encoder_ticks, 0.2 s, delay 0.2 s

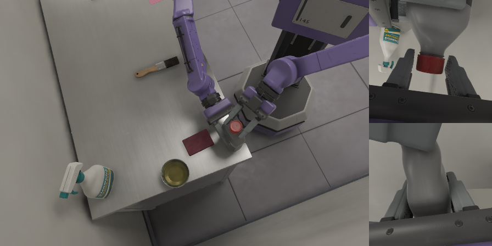R joints 106 59 57 101 42 -22 60, 617 -134 83, 56 81 -17, 83 -56 0, 51. L joints 137 -7 51 85 -95 -39 102, 616 -140 168, 80 -32 -50, 37 93 0, 50. Torso joints 685. Camera 860 -130 927, -25 -20 -95, -41 91 -8
3256,2714,2694,3199,2527,1797,2725,51,3604,1969,2628,3015,963,1602,3208,50,685

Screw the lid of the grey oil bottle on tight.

3258,2712,2690,3198,2525,1798,2729,41,3589,1864,2648,2915,1117,1354,3351,10,686
